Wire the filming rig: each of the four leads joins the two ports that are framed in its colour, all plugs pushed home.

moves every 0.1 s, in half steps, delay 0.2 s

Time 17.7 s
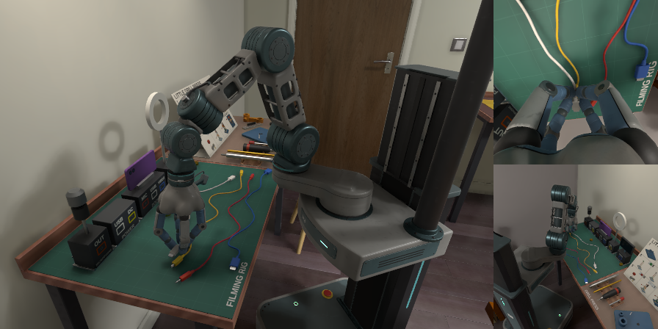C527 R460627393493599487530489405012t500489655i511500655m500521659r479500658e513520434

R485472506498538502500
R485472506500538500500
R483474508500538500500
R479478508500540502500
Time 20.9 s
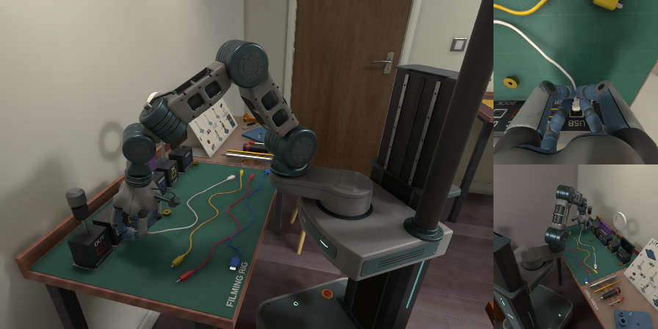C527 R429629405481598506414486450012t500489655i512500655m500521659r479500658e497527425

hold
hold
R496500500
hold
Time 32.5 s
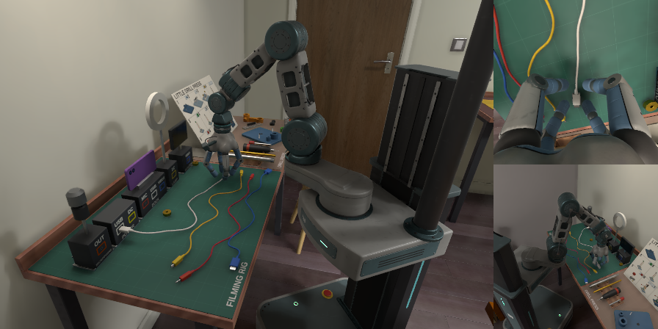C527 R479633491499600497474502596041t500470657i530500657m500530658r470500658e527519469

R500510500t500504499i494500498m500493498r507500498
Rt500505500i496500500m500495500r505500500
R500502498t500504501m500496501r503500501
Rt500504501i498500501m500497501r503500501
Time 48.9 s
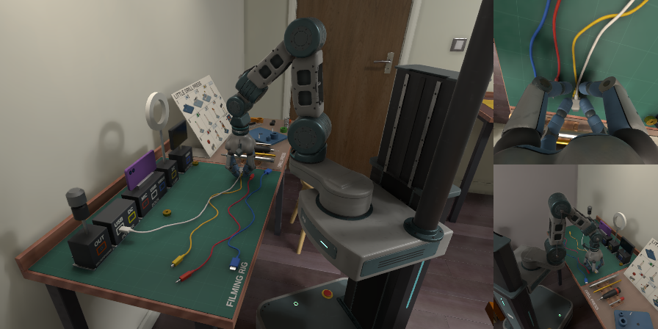C527 R495633495501599511431492572030t500475657i524500657m500525657r476500657e540516467

Rr499500500e502500498
hold
R500500500
hold
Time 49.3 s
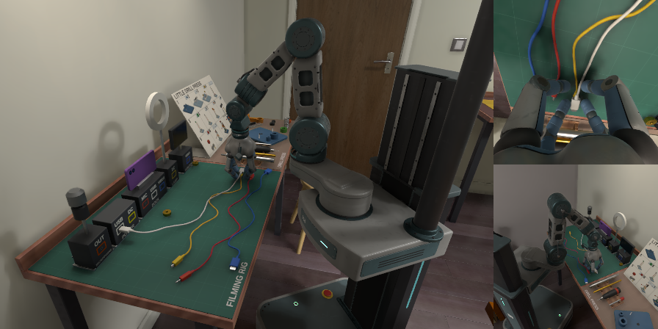C527 R495634494501599515431490572034t500474657i526500657m500527657r473500657e540516466

hold
R500500498500508502500t500498500i502500500m500502500r498500500
R498500496500518502500e497500506
R497502494500518500500i502500500
R497502494500512500500
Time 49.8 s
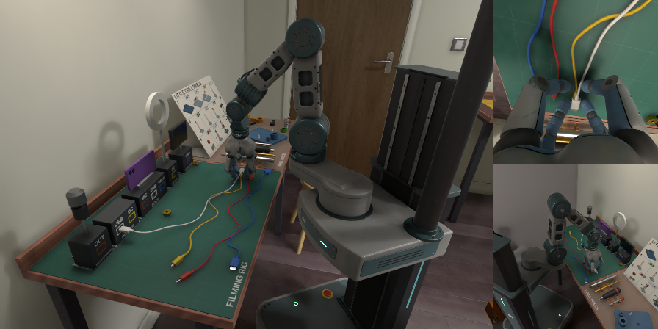C527 R495634494501599515436489576037t500472657i527500657m500528657r472500657e540516466

hold
R498498498500502500500
R500500500
hold
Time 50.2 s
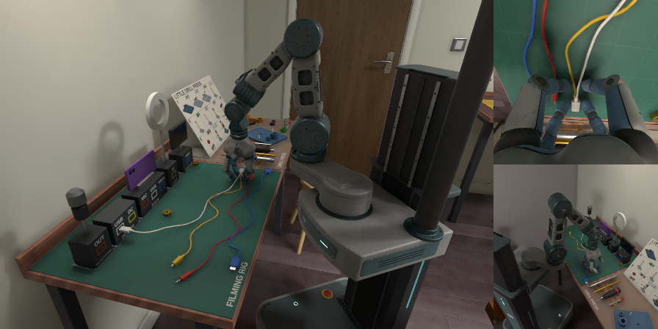C527 R495634493502599515440489579038t500472657i528500657m500529657r471500657e539516466

Rt500506500i494500500m500495500r506500500
R498502500500504500500t500512500i488500500m500489500r512500500e501502508
R498502498500506500500t500512500i488500500m500489500r512500500e499504510
Rt500505500i495500500m500489500r510500500e501502506
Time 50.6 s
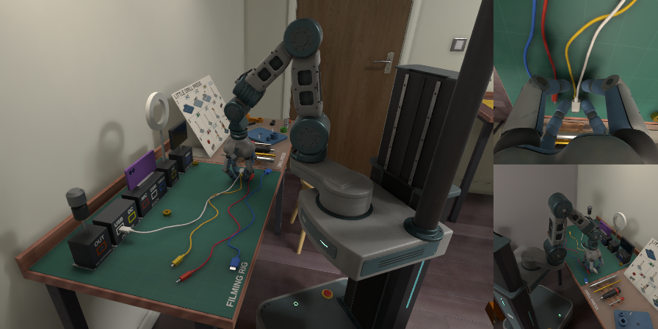C527 R495634493502599515441489580029t500477658i524500658m500525657r476500658e539517467

R500498498t500505500i494500500m500502499r499500499
Rt500504498i493500497m500491496r510500496
Rt500510495i485500492m500483491r519500490
Rt500513492i478500487m500474487r527500486
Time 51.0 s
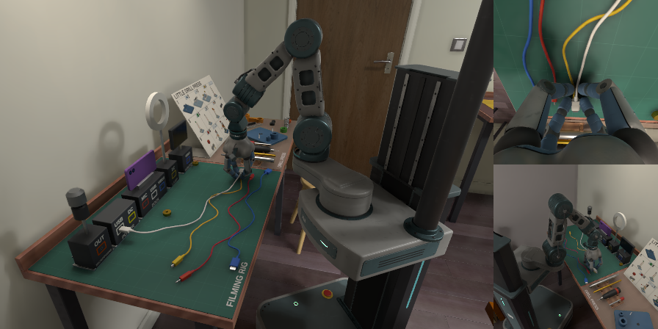C527 R494634493503599515442489581018t500485657i516500658m500523658r477500659e539517468

Rt500513493i478500487m500473486r529500485
hold
hold
Rr528500484
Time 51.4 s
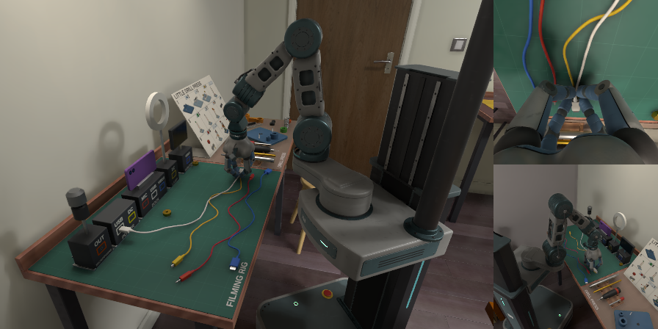C527 R494634493503599515442489581012t500489655i512500655m500520657r479500659e539517468

R500500500
R500494500
R500484500e519500504
R500474500e527500505
R502468500
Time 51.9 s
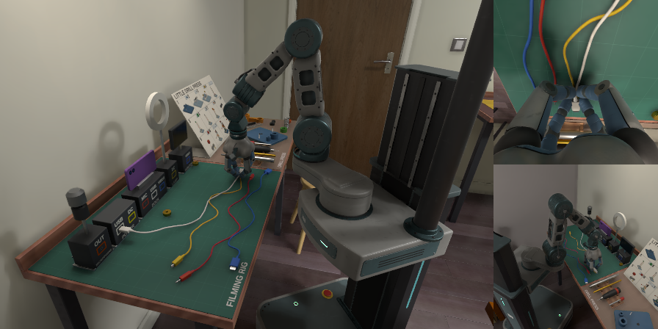C527 R494633493503599515442489581012t500489655i512500656m500520658r479500659e541517468

R500476500
R500490500
hold
hold
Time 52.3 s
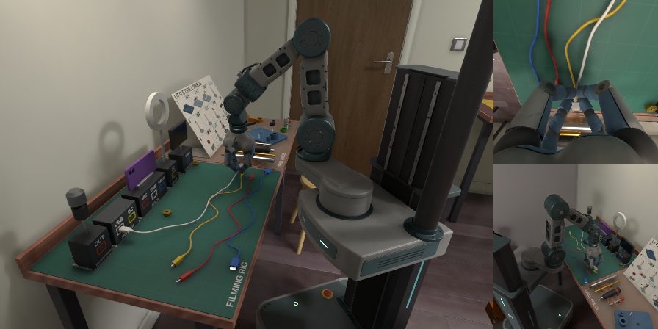C527 R495628493502599515442489581012t500489655i512500656m500520658r479500659e545516468

R493486493500494500500
R489470487500486500500
R482454478500476500500
R477442472502468500500
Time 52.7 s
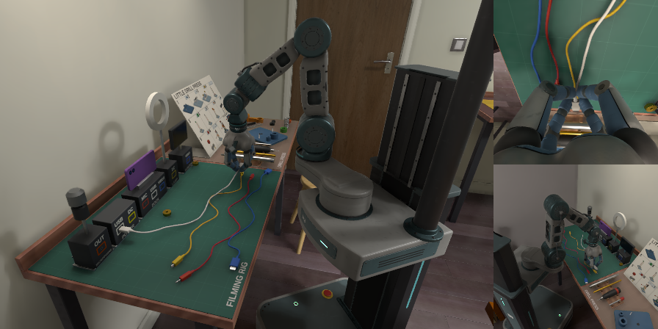C527 R494626492502599515440489579012t500489655i512500656m500520658r479500659e547516467

R473438469502464498500
R468440467500464500500
R466448463500464500500
R463458460502464500500i481500488
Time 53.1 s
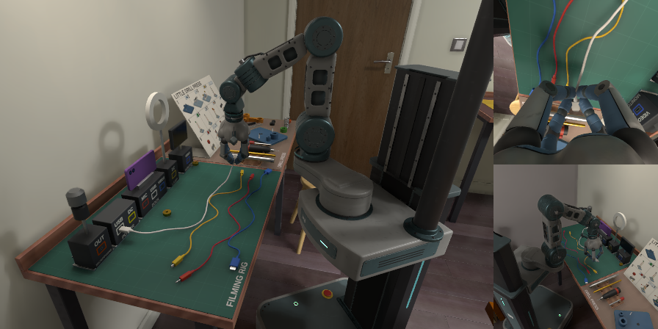C527 R489614486499599516423489563012t500489655i512500655m500520658r479500659e552516465

R457468454502462500500
R452478451500462500500
R450488447500464500500
R450496443500464500500
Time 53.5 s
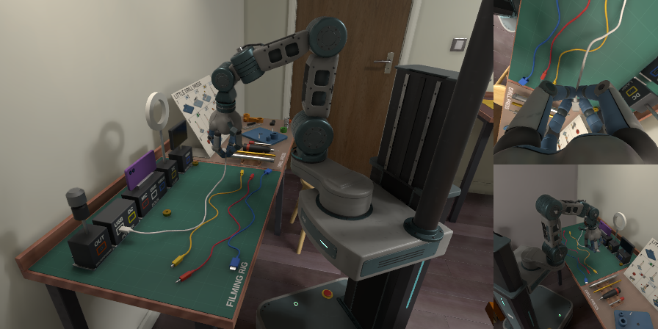C527 R480605477494599516409488540012t500489655i512500655m500520658r479500659e550516463

R447500441502464500500
R446502443502464502500
R448508445500464502500
R452514449500462500500
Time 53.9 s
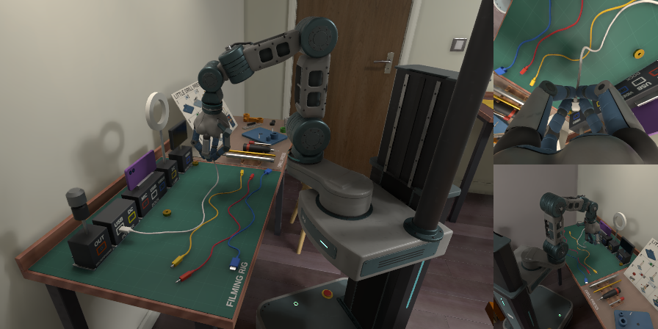C527 R469605465490599514402488514012t500489655i512500655m500520658r479500659e541516460

R457522452500462500500
R459534456500464502500
R463546460500464502500
R468554465500464502500
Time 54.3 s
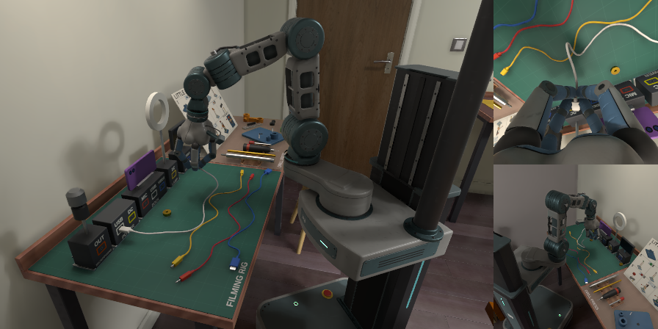C527 R459608454487598511402488487012t500489655i512500655m500520658r479500659e532517456

R471560469500464502500
R475560473498466502500
R482550478498472502500e466516498
R487534487500482502500
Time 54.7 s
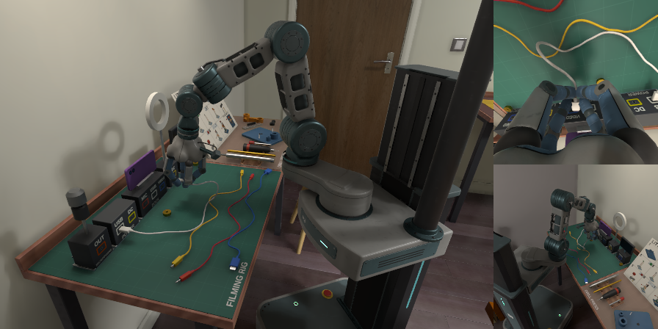C527 R452620447484598508409488461012t500489655i512500655m500520658r479500659e522519453

R493516495500490502500
hold
hold
hold
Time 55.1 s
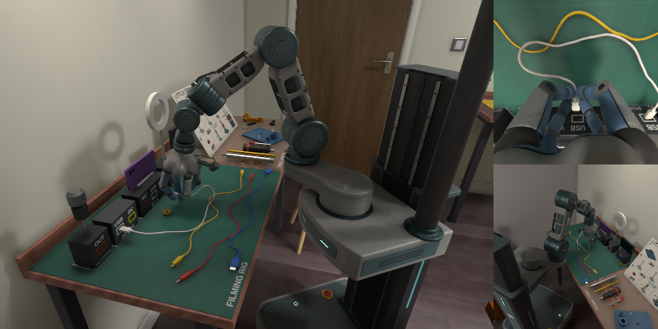C527 R449627444482598505414487451012t500489655i512500655m500520658r479500659e518521453

hold
hold
hold
R486504503
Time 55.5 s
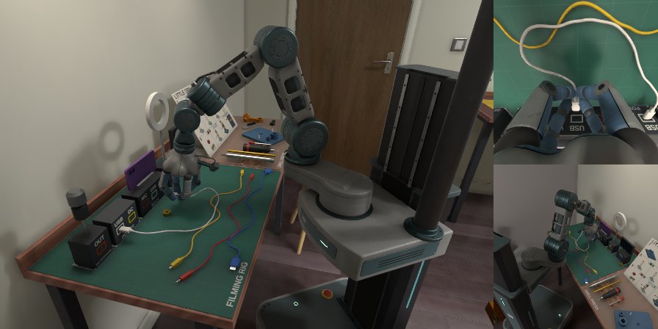C527 R449626444482598505414487451011t500490655i512500655m500520658r479500659e519521453

R471510507
R465512508500498500500
R465510508500498502500
R473504507
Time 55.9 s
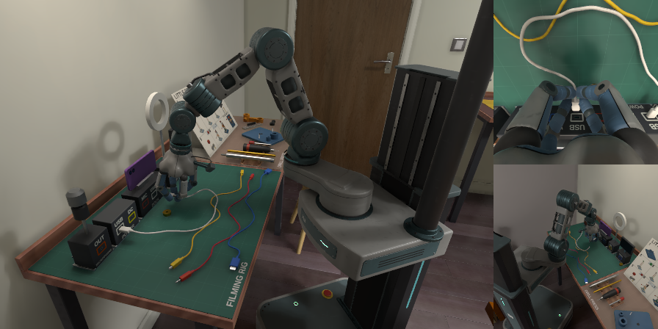C527 R445628446482598505414487450012t500489655i512500655m500520658r479500659e514522453

R478502504
R484500504
R486500501
R490500501
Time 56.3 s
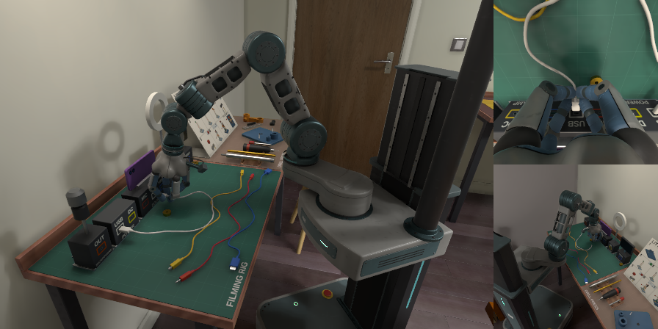C527 R440629447481598505414486450012t500489655i512500655m500520658r479500659e510524452

R490500503
hold
hold
hold
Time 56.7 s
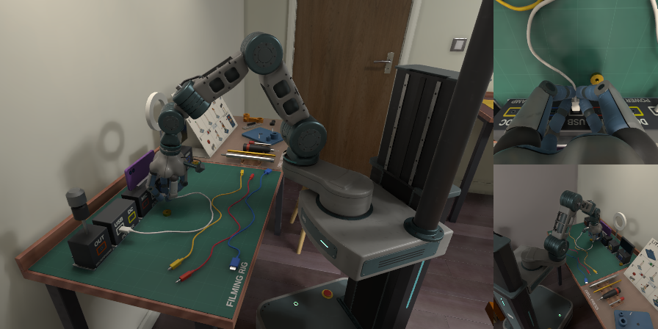C527 R439629447482598505415487450012t500489655i511500655m500520658r479500659e509524452

hold
R488500501
R484500504500500502500t500516490i475500483m500468480r535500478
R480498504500500504500t500517489i473500481m500466478r537500476
R478498504
Rt500517489
